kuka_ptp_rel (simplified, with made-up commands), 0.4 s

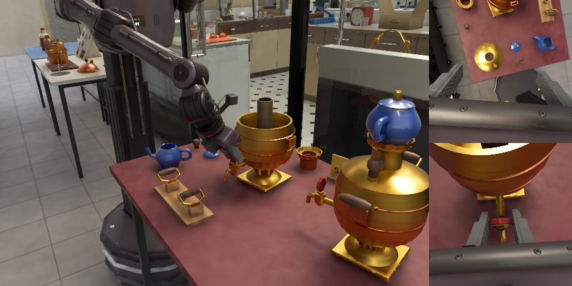R joints 78 2 -117 19 -48 52 -145, 657 -50 127, -3 57 -82, 100 4 0, 33. L joints 42 114 -2 142 -69 39 -53, 343 262 462, 33 -28 -90, -42 -90 13, 110. Torso joints 753. Base. Camera 1295 -607 540, -73 56 -40, 62 78 -4

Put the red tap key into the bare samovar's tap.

R: PTP_REL {A1 -0.21, A2 0.30, A3 -1.78, A4 0.91, A5 2.98, A6 0.63, A7 2.64}
R: GRIP(0.0)
L: PTP_REL {A1 -0.20, A2 0.03, A3 0.15, A4 -0.06, A5 0.04, A6 0.00, A7 0.01}
